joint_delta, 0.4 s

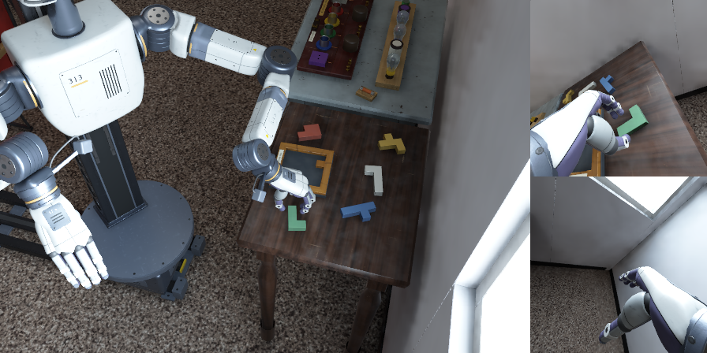R joints 91 44 -54 95 -114 101 -139, 599 -245 334, 0 0 -100, 100 0 0, 96, tips 15 -12 123, 21 106 124, 4 106 125, -13 107 122, -28 104 102. L joints 72 41 -78 96 40 -99 101, 612 263 48, 0 0 -100, -62 -78 0, 38, tips 15 -20 124, 24 -73 125, 7 -74 125, -10 -40 66, -21 -39 60. Torso joints 622. Camera 1203 -284 1209, -49 38 -79, 61 79 0

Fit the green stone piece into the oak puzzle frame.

R500500500500500500500500 L474495493487479524510501t500500500i500500500m500500500r500500499l501500499
